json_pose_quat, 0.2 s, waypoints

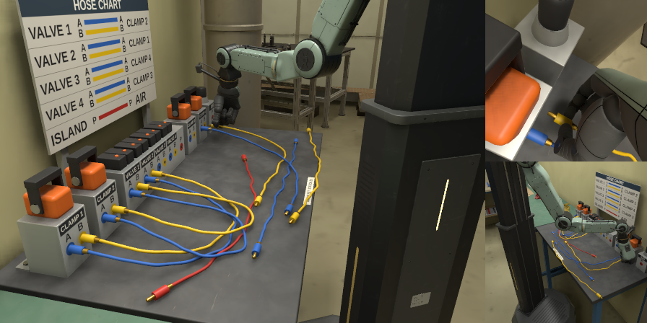R 577 272 41, -28 35 -89, 77 -47 -43, 1, tips 22 41 129, 24 68 131, 8 55 75, -14 52 67. Base. Camera -693 542 462, 89 -25 -39, -28 -96 0
{"arm": {"position": [0.577, 0.272, 0.041], "rotation": [0.227, -0.856, -0.463, 0.040], "gripper": 0.001, "thumb": [0.022, 0.041, 0.129], "index": [0.024, 0.068, 0.131], "middle": [0.008, 0.055, 0.075], "ring": [-0.014, 0.052, 0.067]}, "base": [0.000, 0.000, 0.000]}

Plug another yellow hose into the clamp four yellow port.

{"arm": {"position": [0.581, 0.277, 0.042], "rotation": [0.229, -0.852, -0.469, 0.038], "gripper": 0.000, "thumb": [0.025, 0.051, 0.125], "index": [0.026, 0.058, 0.125]}}
